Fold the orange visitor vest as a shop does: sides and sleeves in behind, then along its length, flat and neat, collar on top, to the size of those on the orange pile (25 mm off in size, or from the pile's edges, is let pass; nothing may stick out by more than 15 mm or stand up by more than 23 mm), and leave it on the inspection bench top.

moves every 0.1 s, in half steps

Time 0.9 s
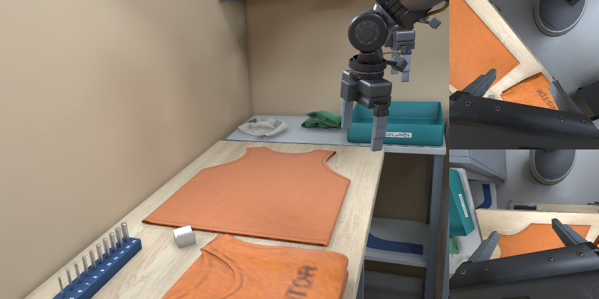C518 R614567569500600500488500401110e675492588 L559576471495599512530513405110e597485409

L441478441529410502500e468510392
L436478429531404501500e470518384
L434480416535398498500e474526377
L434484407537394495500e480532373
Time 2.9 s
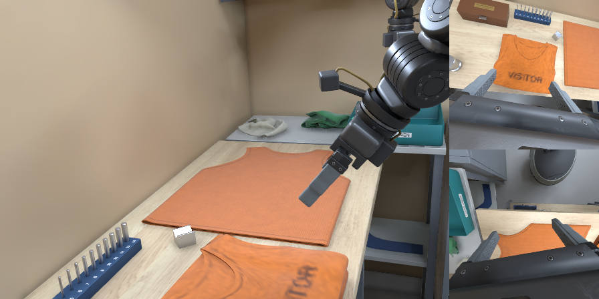C518 R614567569500600500488500401110e675492588 L525572407445579528545500589110e594512335

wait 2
R498500504498498504500
R498502508496494507500
R497504514493490510500
R495506518492488511500e526528523
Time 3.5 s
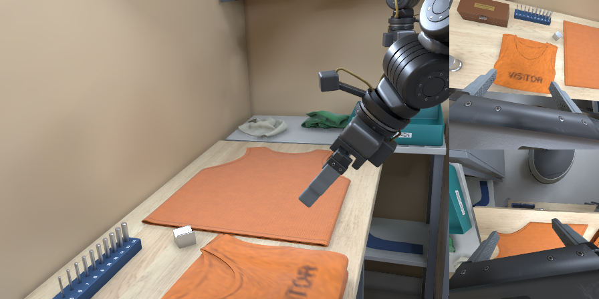C518 R614567571497600497492497400110e678495590 L525572407445579528545500589110e594512335

R491508520491484516500e531536526
R489510521490480519500e536546531
R485514524488478523500e536558538
R482518524488474526500
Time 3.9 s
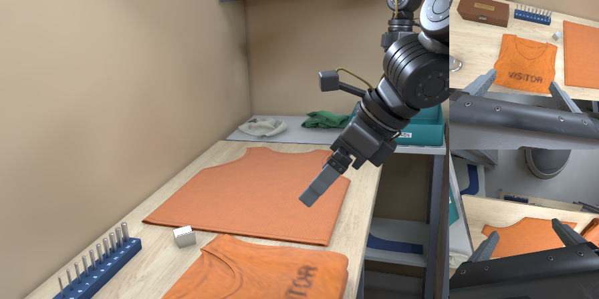C518 R612569575485598489505489401110e684503596 L525572407445579528545500589110e594512335

R478522524489472528500
R472528521490468531500e525590546
R464534517489464533500e516596545
R457538508491462534500
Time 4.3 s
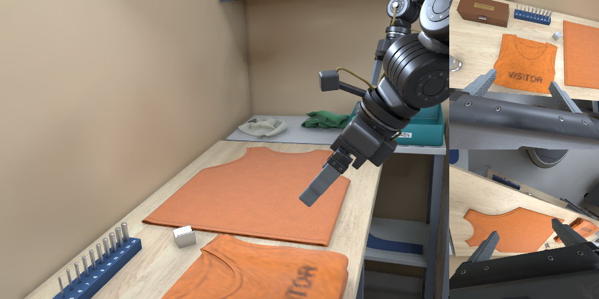C518 R607574579469592476529485405110e689520605 L525572408445579528545500589110e594512335

R451542498493458535500
R443548487494456536500e475614539
R436550475496452537500e457616534
R426550460499450536500e436612529
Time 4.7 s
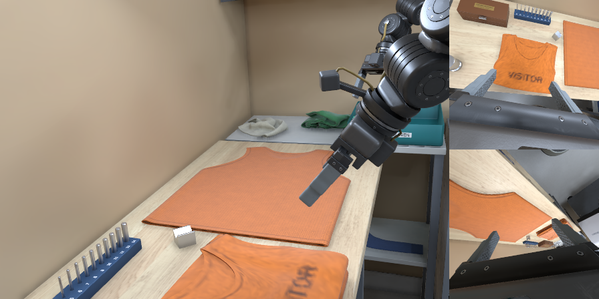C518 R596583577458582461559492419110e685542613 L526572408445579528545500589110e594512335

R419546445503446536500e419598520
R412542427507442538500e403588511
R409536412512438541500e390574502 Le500498500
R408524400518436542500e379552493
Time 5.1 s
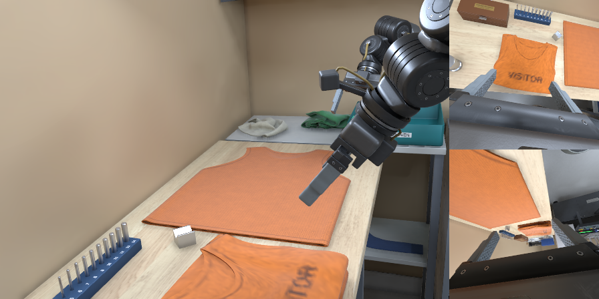C518 R579592564456572446585512448110e667560616 L525572408445579528545500589110e594512335

R409516391525434543500e369534481
R413508383528432545500e364510474 L500498500
R418500378533430545500e362494462
R426494380537432545500e365470454
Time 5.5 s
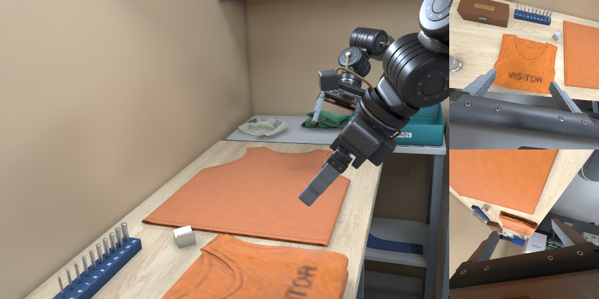C518 R562594542462571440590544495110e640564611 L525572408445579528545500589110e594512335

R435492385541432545500e374452448
R444490397545436543500e388432442
R453490411549440540500e399422434
R458490427551446537500e415414434
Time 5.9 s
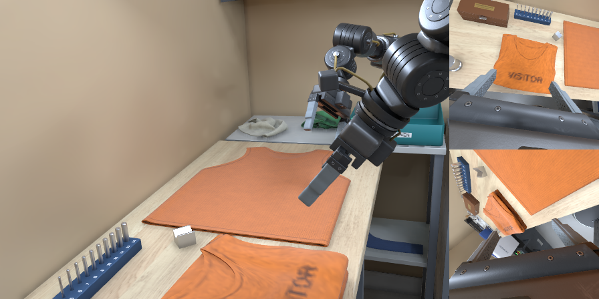C518 R550592521467578447564560547110e616552600 L525572408445579528545500589110e594512335

R464496449551454532500e434406433
R467496469549460527500e449404434
R470494488549468522500e464406437
R471492503546472520500e476410439
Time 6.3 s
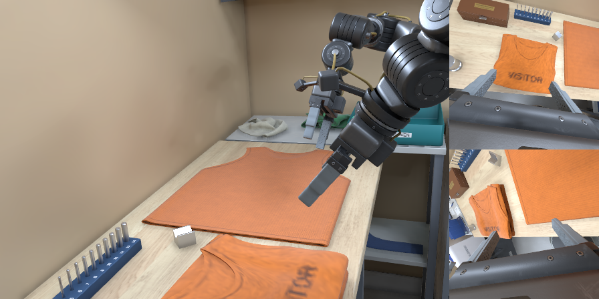C518 R543592514464586465535547581110e605534587 L525572408445579528545500589110e594512335

R472490514545478518500e486414442
R473486524542482516500e495420447
R475482530540486515500e498428449
R476478535536490513500e506432455
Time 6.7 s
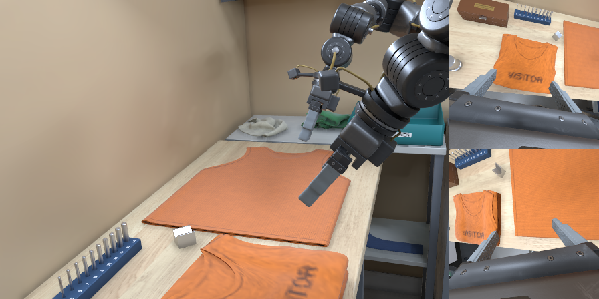C518 R538589518458589485519525595110e604518576 L525572408445579528545500589110e594512335

R479476534533492511500e506442460
R482476533527494508500e509450466
R487478529523494508500e509460471
R488482526519496506500e508468477
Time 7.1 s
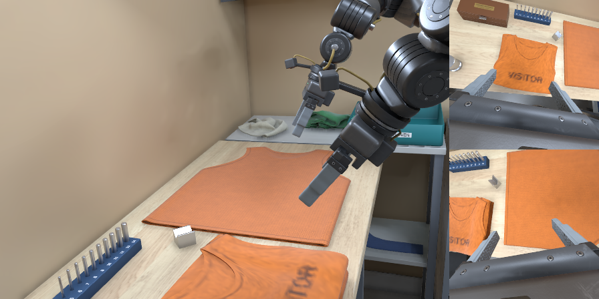C518 R534585524453588500513507599110e605508569 L525572408445579528545500589110e594512335

R491484520515498506500e507476483
R495490513e504486488
R499496506504500502500
hold
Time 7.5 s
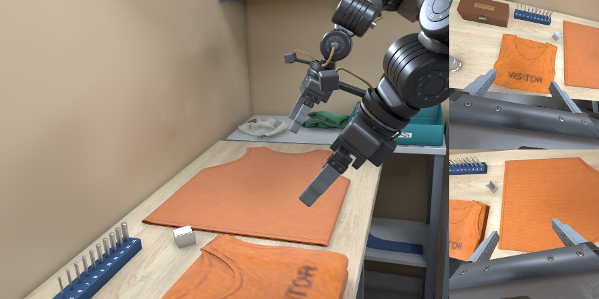C518 R533583527450587506512500599110e606505567 L525572408445579528545500589110e594512335

hold
B500500499
B500500493
B500500483
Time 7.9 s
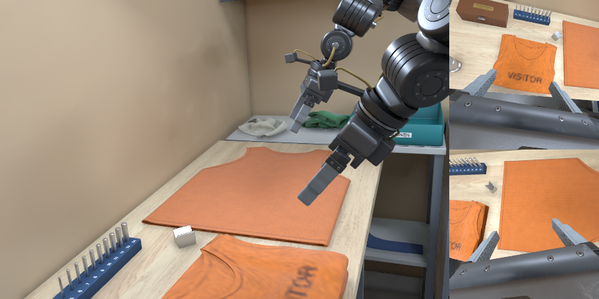C518 R534583529450587507513500599110e607505567 L525572409446579529546500589110e593512336

B500500470
R502500505 L500498504 B500500459
B500500448
R502500505 L502500505 B500500440
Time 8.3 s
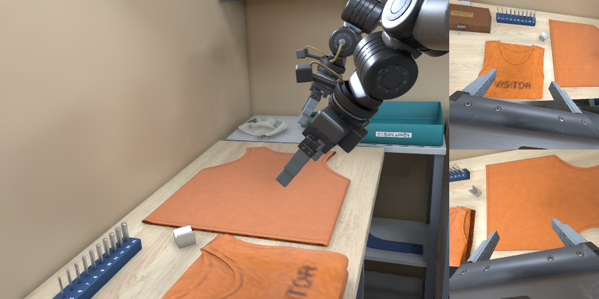C518 R544583546452587513525500597110e619505575 L520572429450579535557500582110e581512346

L501500503 B500500433
L501500503 B500500426
R502500501 B500500420
B500500418
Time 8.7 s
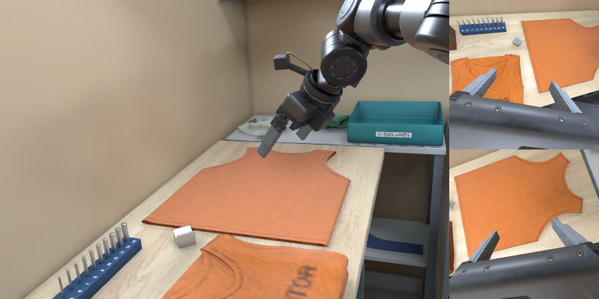C518 R567583573455587523545500589110e645505584 L518572463458579545573500568110e561512368

B500500417
B500500416
R501498498 B500500416
B500500420
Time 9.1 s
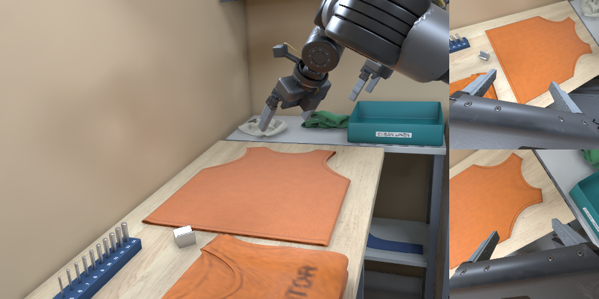C518 R598583596462587532565500576110e677505589 L525572501470579553587500549110e544512399

B500500426
B500500433
R499498497 B500500441
B500500449
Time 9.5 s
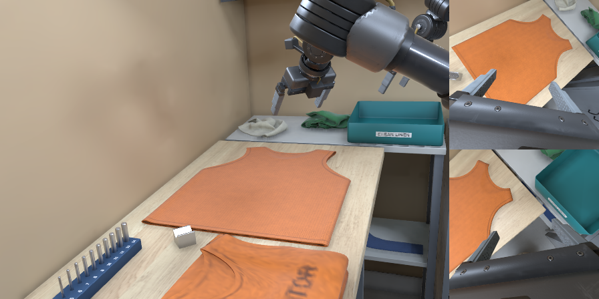C518 R626583609468587539578500563110e704505586 L537572529480579558595500532110e535512426

B500500459
R498500499 L499500497 B500500470
R496500498 L497500496 B500500481
B501500492
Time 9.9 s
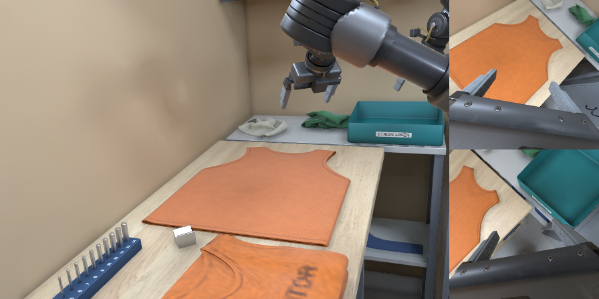C518 R638583613471587541583500556110e716505584 L543572540485579559597500525110e533512440

R495498497 L496500495 B510500499
B525500501
R495502504 B541500500
B552500500
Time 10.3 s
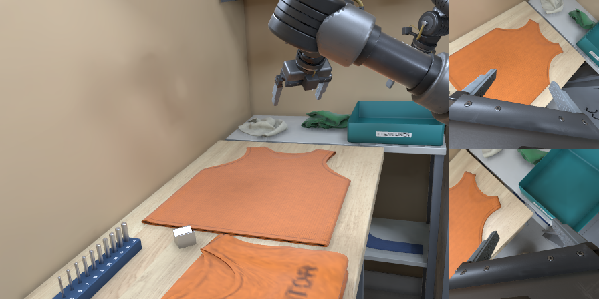C518 R631582621471586542583500556110e711505591 L536571547485579560597500525110e528512447

B556500500
B553500500
B544500500
B530500500
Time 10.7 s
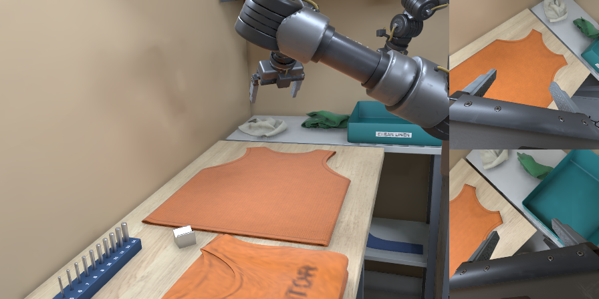C518 R619583639472587541583500556110e699505608 L524573566485579559597500525110e516512465

hold
B503500500
hold
B502500500
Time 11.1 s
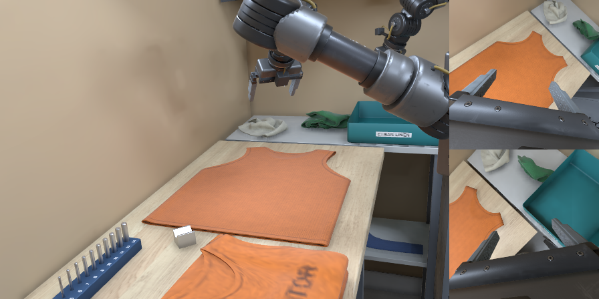C518 R619582640471586541583500556110e697505611 L524572566485579560597500524110e514512468

B503500500
B505500500
B506500500
B506500500
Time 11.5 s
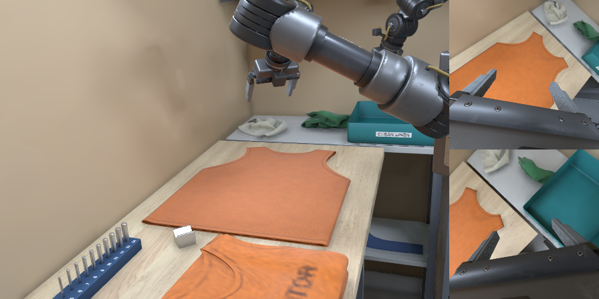C518 R617583642472587541583500556110e696505612 L522572569485579559597500525110e513512469

B507500500
B507500500
B509500500
B509500500
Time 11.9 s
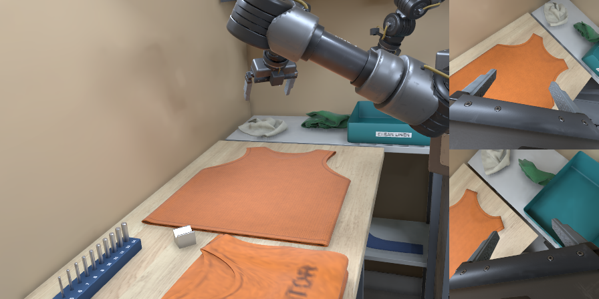C518 R616582644472586541583500556110e694505615 L521572571485579560597500525110e511512472

B510500500
B510500500
B511500500
B511500500
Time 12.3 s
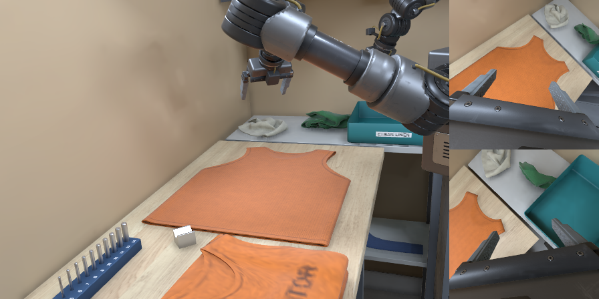C518 R613582648472586541583500556110e692505618 L518572575485579560597500525110e509512475

B511500500
B511500500
B512500500
B512500500
